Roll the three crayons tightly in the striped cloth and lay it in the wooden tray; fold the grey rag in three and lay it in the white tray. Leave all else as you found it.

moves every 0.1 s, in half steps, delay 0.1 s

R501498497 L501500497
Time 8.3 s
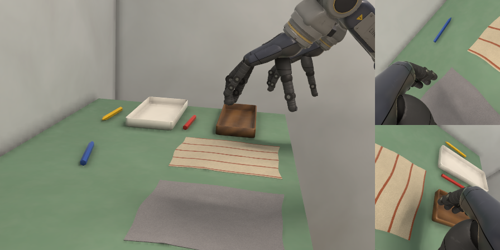C516 R575558551500600500408500540096t515488623i521606624m504606625r487607622l472604602e655553569 L540548465500600500592500460096t515512623i521394624m504394625r487393622l472396602e617537486

R501494497 L501494497
R501480497e498482501 L501480497e498480501
R501462497e500464500 L501464497e500464500
R503454498e500454500 L503454498e500456500
R503456498e500458500 L502456496e500458500
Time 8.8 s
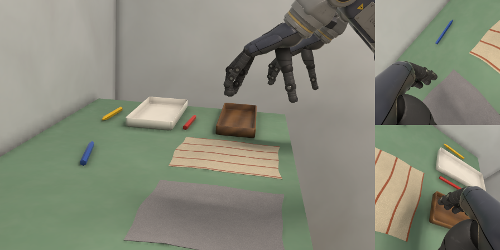C516 R575552551500600500408500540096t515488623i521606624m504606625r487607622l472604602e655549569 L540543465500600500592500460096t515512623i521394624m504394625r487393622l472396602e616532487

R501466497e503464498 L501466497e502464499
R501482497e502480496 L501482497e503480498
L502496499
hold
hold
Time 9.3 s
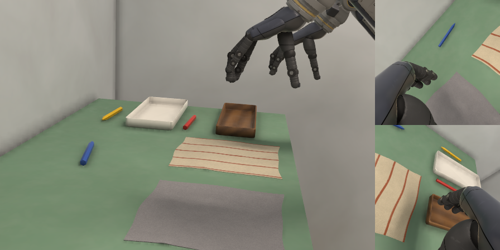C516 R575546551500600500408500540096t515488623i521606624m504606625r487607622l472604602e656542568 L540537465500600500592500460096t515512623i521394624m504394625r487393622l472396602e617525486

hold
R501498497
B504498502
B511493506
B521487511
B531482516
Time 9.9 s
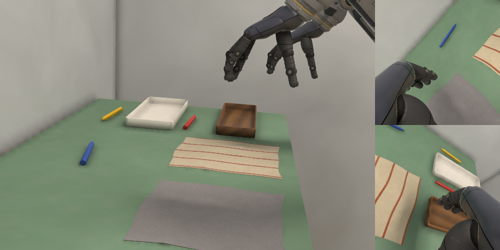C516 R572546552500600500408500539096t515488623i521606624m504606625r487607622l472604602e653542570 L539536465500600500592501461096t515512623i521394624m504394625r487393622l472396602e615525488

B539477520
B545473523
B551470526
B554469528
B556468529
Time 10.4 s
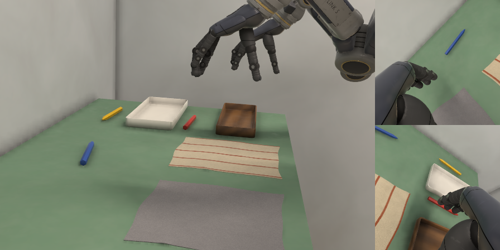C516 R551546566500600500405500532096t515488623i521606624m504606625r487607622l472604602e629542590 L524537477500600500595500468096t515512623i521394624m504394625r487393622l472396602e598525505

B556468529
B555468528
B551470526
B546473524
B540477521
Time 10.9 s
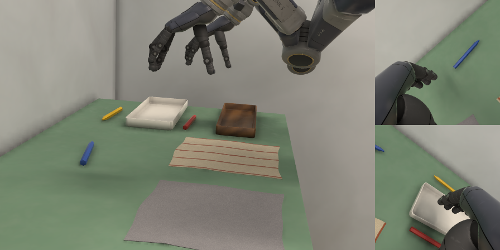C516 R516547582500600500402500521096t515488623i521606624m504606625r487607622l472604602e595542613 L499537491500600500598500480096t515512623i521394624m504394625r487393622l472396602e573525525

B532481517
B523486512
B514492507
hold
hold
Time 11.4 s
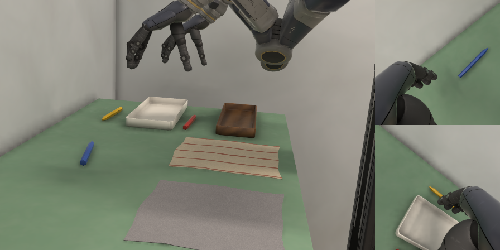C516 R501547588500600500401500516096t515488623i521606624m504606625r487607622l472604602e575542624 L489537495500600500599500484096t515512623i521394624m504394625r487393622l472396602e558525535

Rt500501501i500499501m500498500r500498500l500499501 L490512504500498500500t500499500i500501500m500502500r500502500l500501501 B500500500
Rt500510501i500490501m500490500r500490500l500493504 L472530515500496500500t500490501i500510501m500510500r500510500l500507504
Rt500511501i500487501m500488500r500488500l500492504 L450550529500494500500t500489501i500513501m500512500r500512500l500508504
Rt500515501i500487500m500488500r500488500l501492504 L438562537501492502500t500485501i500514501m500512500r500512500l501508504
Rt500512500i500489500m500488500r500488500l501491504 L433570540499490503500t500488500i500511500m500512500r500512500l501509504e516518492
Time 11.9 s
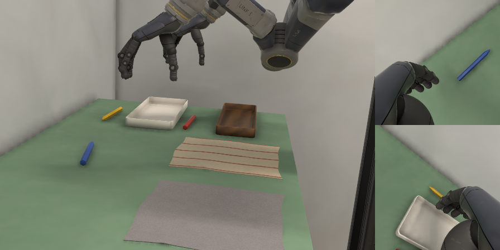C516 R501546587500600500401500516082t515498624i521594625m504596625r488596622l472597606e575542624 L481545499500600500599500488082t515502624i521406625m504404625r488404622l472403606e560528534

Rt500507500i500498500m500498500r500494500 L430576542499488503500t500494500i500502500m500502500r500507500e507512493
Rt501520499i500490500m500494500r500495500l500494502 L426578544502488503500t501481499i500509500m500505500r500505500l500506502e496510490
Rt500504500i500498500m500499500 L425578542500490504500t500497500i500501500m500501500r500502500e484508489
Rt501517499i500490500m500493500 L425580542500490504500t501483499i500510500m500507500
Rt499492500i500502500m500498500 L426578544500488504500t499507500i500498500m500502500
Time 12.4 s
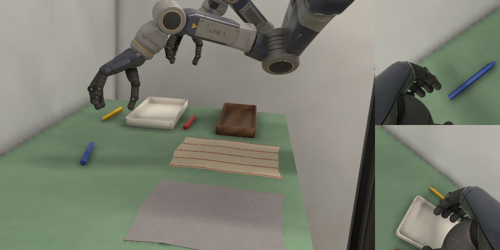C516 R501546587500600500401500516055t516516624i521583625m504587625r488586622l473588609e575542624 L461566512499600500600501497056t516486624i521416626m504413625r488414622l473412609e560531531

L431570541499488503500
L440560536499492503500
Ri500502500 L455544526500494504500
L472530515
L485512507501498502500
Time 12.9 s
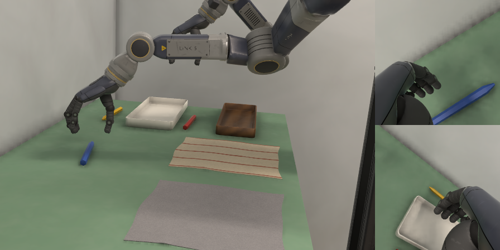C516 R501546587500600500401500516061t514509624i521585625m504585625r488586622l472588609e575542624 L445583522498600500600502505061t515491624i521415626m504414625r488414622l472412609e551531528

L496502500501498502500
L501498497
hold
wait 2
R502498496 L502498496
hold
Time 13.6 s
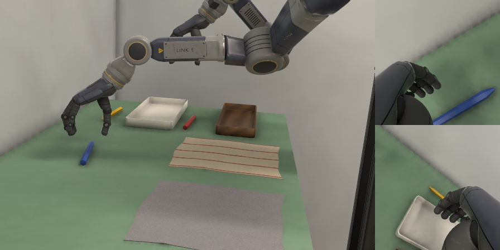C516 R501546587500600500401500516061t514509624i521585625m504585625r488586622l472588609e575542624 L444584522497600500600503506062t515491624i521415626m504414625r488414622l472412609e549531527

L502498496
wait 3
R501498497
R494496502501500502500
R481492507500502504500e491502494
R465488512500502507500e484506486
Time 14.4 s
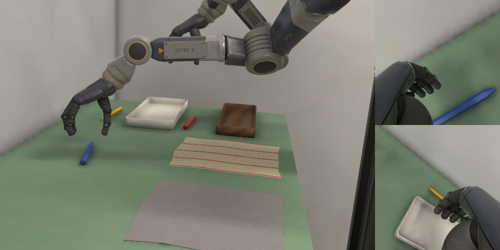C516 R500546588499600500401499516061t514509624i521585626m504585625r488586622l472588609e575541624 L444583522497600500600503506062t515491624i521415626m504414625r488414622l472412609e549531527

R452484518501502509500e479506482
R441482526500504512500e474506478
R433482533501504513500e473510472
R430484539501506513500e471512469
R429490545500506512500e470510464
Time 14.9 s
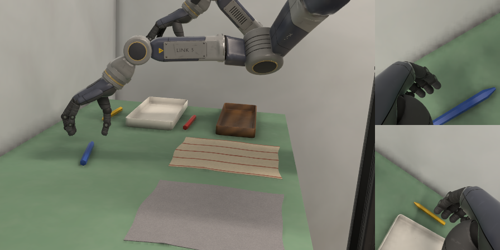C516 R484542595490600500402490519061t514509624i521585625m504585625r488586622l472588609e569543619 L444584522497600500600503506062t515491624i521415626m504414625r488414622l472412609e549531527

R429498549501506509500e469512458
R433510552501506509500e471512454
R440524552502506506500e475512452
R448538549501506502500e475512449
R457550541501504497500e478510450
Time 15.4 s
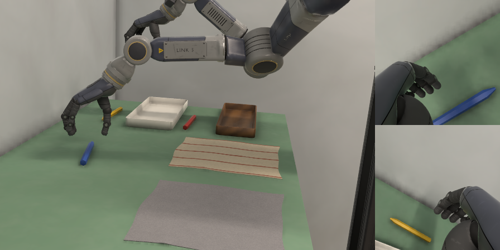C516 R465545609484599501404485524061t514509624i521585625m504585625r488586622l472588609e560546608 L444583522497600500600503506062t515491624i521415626m504414625r488414622l472412609e549531527

R466562533501502494500e482510450
R476570525501502494500e486508452
R484576515502500492500e489508457
R491574508502498492500e493506462
R496568500500496493500e493504467
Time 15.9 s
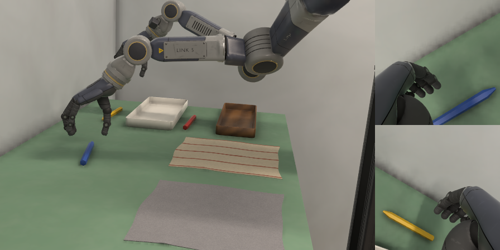C516 R458563617492600501404492525061t514509624i521585625m504585625r488586622l472588609e556548595 L444584522497600500600503506062t515491624i521415626m504414625r488414622l472412609e549531527

R501556497500496493500e495502473
R504544495500498493500e494502480
R502530496e497502488
R502514496502498499500e498500494
hold
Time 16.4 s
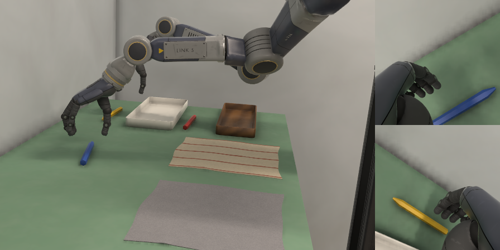C516 R458576617497600500403497523061t514509624i521585625m504585625r488586622l472588609e555549589 L444584522497600500600503506062t515491624i521415626m504414625r488414622l472412609e550531527

R502498496500500500500
hold
R502498499
hold
hold
R502496499
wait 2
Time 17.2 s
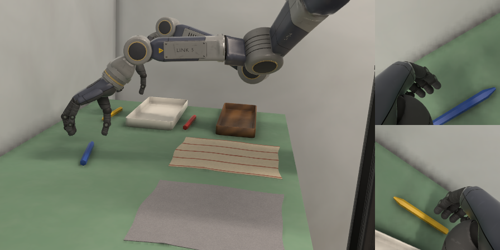C516 R458576617497600500403497522061t514509624i521585625m504585625r488586622l472588609e555549588 L444584522497600500600503506062t515491624i521415626m504414625r488414622l472412609e549531527

R502498499
hold
R500498500
R489504502
R478512502
R469516503
R463516502
R463516502
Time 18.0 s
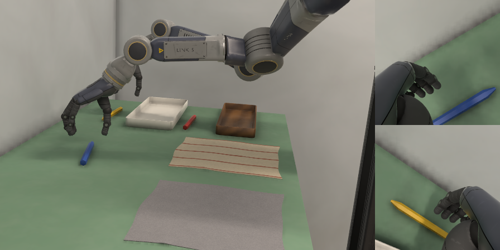C516 R454578617498600500403498522061t514509624i521585625m504585625r488586622l472588609e552547589 L444583522497600500600503506062t515491624i521415626m504414625r488414622l472412609e549531527

R466516502
R469514503
R473510503
R485506502
R497500499
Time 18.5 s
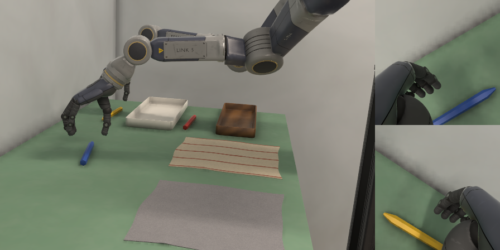C516 R444583619498600500402498522061t514509624i521585625m504585625r488586622l472588609e544541591 L444583522497600500600503506062t515491624i521415626m504414625r488414622l472412609e550531527

hold
hold
hold
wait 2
R502500496
hold
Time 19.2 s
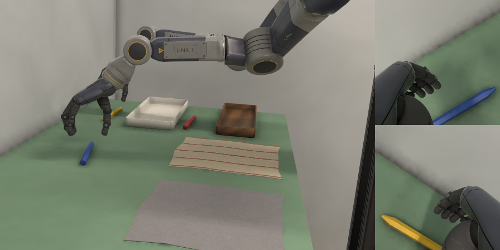C516 R443584619497600500403497522061t514509624i521585625m504585625r488586622l472588609e544541591 L444584522497600500600503506062t515491624i521415626m504414625r488414622l472412609e550531527

hold
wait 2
Le498520482
Le499536465
Le498540459
Le495536458
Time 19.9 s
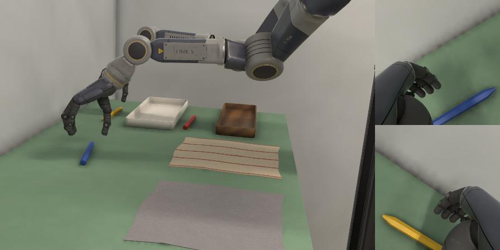C516 R443584619497600500403497522061t514509624i521585625m504585625r488586622l472588609e544541591 L444583522497600500600503506062t515491624i521415626m504414625r488414622l472412609e550535524

Le493532459
Le492528460
Le491524459
Le489522457
Le489518460
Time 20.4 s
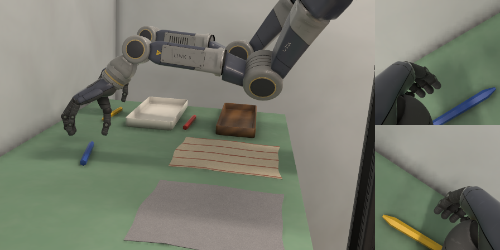C516 R443584619497600500403497522061t514509624i521585625m504585625r488586622l472588609e544541591 L444583522497600500600503506062t515491624i521415626m504414625r488414622l472412609e549544512

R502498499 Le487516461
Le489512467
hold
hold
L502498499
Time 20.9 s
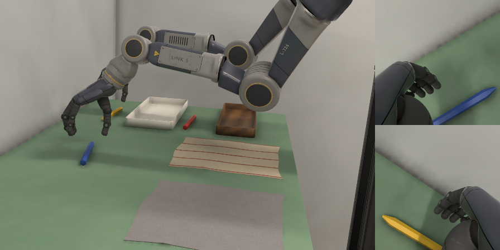C516 R443584619497600500403497522061t514509624i521585625m504585625r488586622l472588609e544541591 L444584522497600500600503506062t515491624i521415626m504414625r488414622l472412609e547548504

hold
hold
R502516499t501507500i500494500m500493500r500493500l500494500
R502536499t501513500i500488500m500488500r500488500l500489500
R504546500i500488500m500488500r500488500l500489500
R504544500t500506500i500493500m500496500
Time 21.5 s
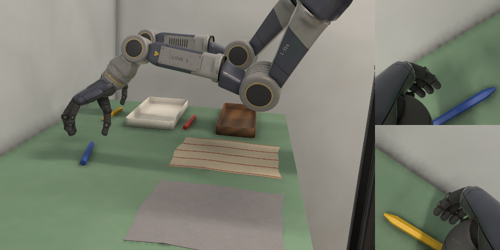C516 R443588619497600500403497522050t515514624i521579626m504579626r488580622l473582610e544541591 L444583522497600500600503506062t515491624i521415626m504414625r488414622l472412609e547548504

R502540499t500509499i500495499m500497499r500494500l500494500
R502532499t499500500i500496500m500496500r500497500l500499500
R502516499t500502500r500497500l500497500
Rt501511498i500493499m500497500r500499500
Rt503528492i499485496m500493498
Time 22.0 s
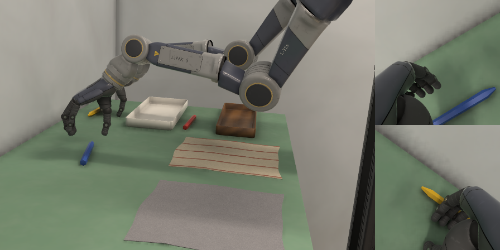C516 R443597619497600500403497522031t515523624i521570625m504570625r488570622l472574610e544541592 L444583522497600500600503506062t515491624i521415626m504414625r488414622l472412609e547548504

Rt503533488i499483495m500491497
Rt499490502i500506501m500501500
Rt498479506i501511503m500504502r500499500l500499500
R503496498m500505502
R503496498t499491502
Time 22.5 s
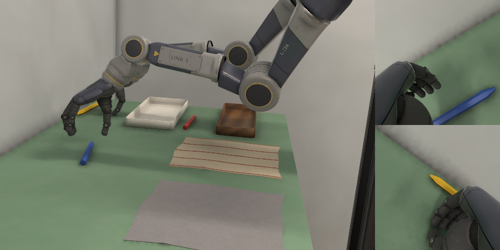C516 R443598619497600500403497522009t516540621i520562624m504565624r488570622l472572610e544541591 L444584522497600500600503506062t515491624i521415626m504414625r488414622l472412609e547548504

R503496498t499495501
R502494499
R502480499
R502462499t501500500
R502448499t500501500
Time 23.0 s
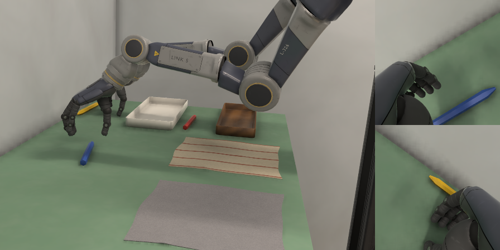C516 R443596619497600500403497522029t515524624i521568625m504568625r488569622l472571610e545541591 L444584522497600500600503506062t515491624i521415626m504414625r488414622l472412609e547548504

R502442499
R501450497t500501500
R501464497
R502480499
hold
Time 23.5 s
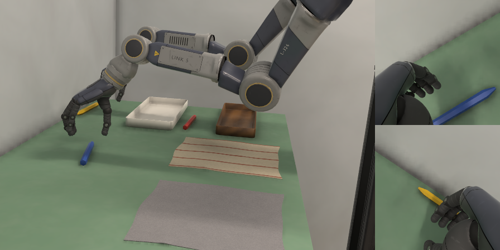C516 R443583619497600501403497522028t515525624i521568625m504568625r488569622l472571610e544541591 L444583522497600500600503506062t515491624i521415626m504414625r488414622l472412609e547548504

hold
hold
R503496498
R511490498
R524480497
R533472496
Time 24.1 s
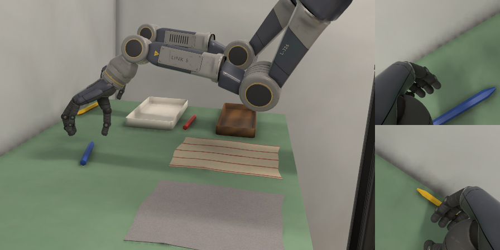C516 R444582619497600500403497522028t515525624i521568625m504568625r488569622l472571610e544541591 L444583522497600500600503506062t515491624i521415626m504414625r488414622l472412609e547548504

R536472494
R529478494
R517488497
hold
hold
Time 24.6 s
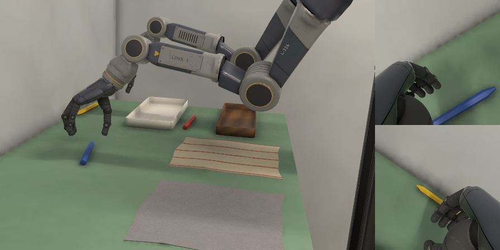C516 R451576618497600501403497522028t515525624i521568625m504568625r488569622l472571610e549545590 L444583522497600500600503506062t515491624i521415626m504414625r488414622l472412609e547548504

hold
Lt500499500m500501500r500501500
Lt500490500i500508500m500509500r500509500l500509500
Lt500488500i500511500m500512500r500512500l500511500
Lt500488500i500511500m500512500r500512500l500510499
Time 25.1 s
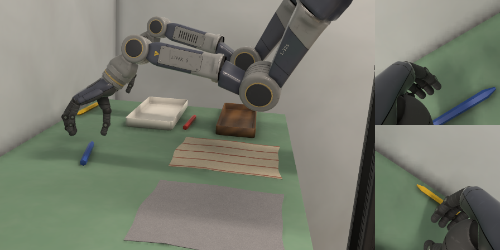C516 R451576618497600500403497522028t515525624i521568625m504568625r488569622l472571610e549545590 L444583522497600500600503506052t515486624i521419626m504419625r488419622l473418610e547548504

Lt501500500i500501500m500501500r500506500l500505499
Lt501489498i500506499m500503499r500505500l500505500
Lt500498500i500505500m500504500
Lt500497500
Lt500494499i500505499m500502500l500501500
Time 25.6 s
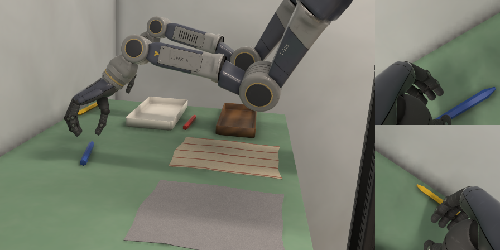C516 R451576618497600500403497522028t515525624i521568625m504568625r488569622l472571610e549545590 L444583522497600500600503506032t515475624i521429625m504428625r488429622l472427609e547548504

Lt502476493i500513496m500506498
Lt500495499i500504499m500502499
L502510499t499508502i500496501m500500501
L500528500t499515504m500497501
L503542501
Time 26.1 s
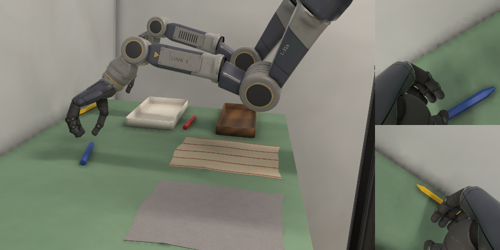C516 R451576618497600500403497522028t515525624i521568625m504568625r488569622l472571610e549545590 L444585522497600500600503506023t515471623i521434625m504432625r488430622l472428609e547548504

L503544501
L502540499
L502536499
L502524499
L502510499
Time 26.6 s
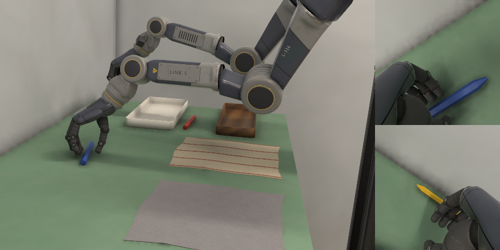C516 R451576618497600500403497522028t515525624i521568625m504568625r488569622l472571610e549545590 L444596522497600500600503506030t515476624i521431625m504430625r488430622l472428609e547549502

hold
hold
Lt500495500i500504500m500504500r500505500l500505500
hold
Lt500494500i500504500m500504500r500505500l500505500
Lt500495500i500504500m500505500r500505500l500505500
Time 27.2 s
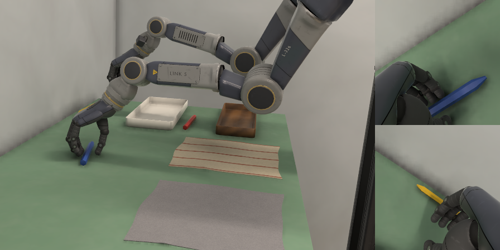C516 R451576618497600500403497522028t515525624i521568625m504568625r488569622l472571610e549545590 L444597522497600500600503506025t515474624i521434625m504433625r488434622l472432609e547549502

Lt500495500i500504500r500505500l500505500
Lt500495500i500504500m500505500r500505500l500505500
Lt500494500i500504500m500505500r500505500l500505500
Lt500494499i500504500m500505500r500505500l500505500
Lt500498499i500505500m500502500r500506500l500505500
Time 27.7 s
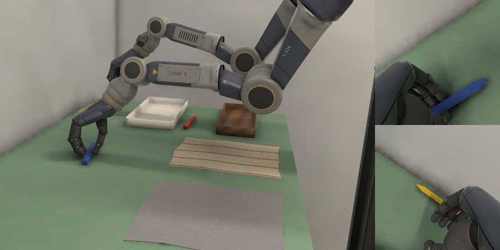C516 R451576618497600500403497522028t515525624i521568625m504568625r488569622l472571610e549545590 L444597522497600500600503506014t515469625i521439625m504440625r488441622l472439609e547549502

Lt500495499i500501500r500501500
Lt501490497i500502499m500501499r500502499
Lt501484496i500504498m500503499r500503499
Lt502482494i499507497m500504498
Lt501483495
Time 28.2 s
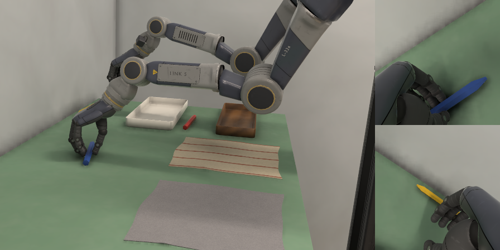C516 R451576618497600500403497522028t515525624i521568625m504568625r488569622l472571610e549545590 L444597522497600500600503506012t515468625i521441626m504441625r487443622l472444609e547549502

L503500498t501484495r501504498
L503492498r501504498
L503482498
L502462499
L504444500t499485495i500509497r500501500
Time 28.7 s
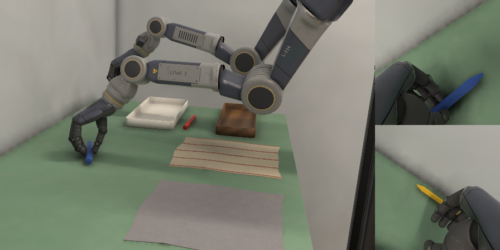C516 R451576618497600500403497522028t515525624i521568625m504568625r488569622l472571610e549545590 L444595522497600500600503506011t516467624i520440625m504441625r488444622l472444609e548549502

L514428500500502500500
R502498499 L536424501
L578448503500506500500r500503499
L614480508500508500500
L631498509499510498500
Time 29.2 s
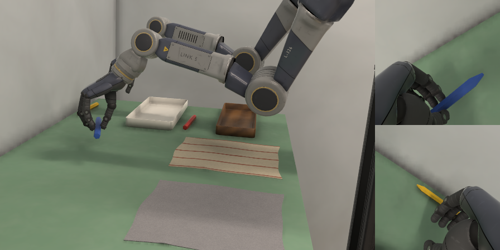C516 R451576618497600500403497522028t515525624i521568625m504568625r488569622l472571610e549545590 L449580523497600500600503505011t516467624i521440625m504441625r487444622l472444609e553551501

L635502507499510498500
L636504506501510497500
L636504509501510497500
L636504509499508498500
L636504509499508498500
